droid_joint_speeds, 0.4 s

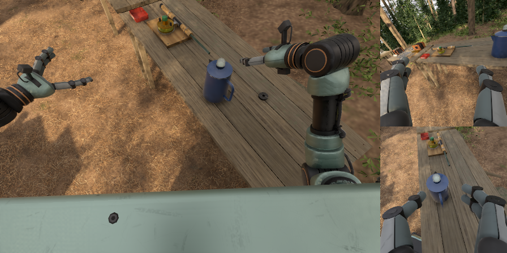R joints 17 23 128 34 -89 92, 568 -233 331, 74 27 -62, 34 -94 0, 69, tips 0 -44 145, 12 43 147, -12 43 147. L joints -18 75 104 -6 15 143, 577 391 303, 86 -48 -18, -51 -79 -35, 126, tips 0 75 145, 12 -74 147, -12 -74 147. Torso joints 772. Base. Camera 117 -1 714, 47 -2 -88, -4 -100 0

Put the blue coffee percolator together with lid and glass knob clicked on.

[-0.16, 0.66, 0.21, 0.40, 0.28, 0.43, 0.45, 0.000, 0.000, 0.000, 0.000, 0.000, 0.000, 0.000, 0.000, 0.000, 0.01, -0.01, -0.01, -0.06, 0.01, 0.05, 0.00, 0.000, 0.000, 0.000, 0.000, 0.000, 0.000, 0.000, 0.000, 0.000, 0.000, 0.000, 0.000, 0.000]
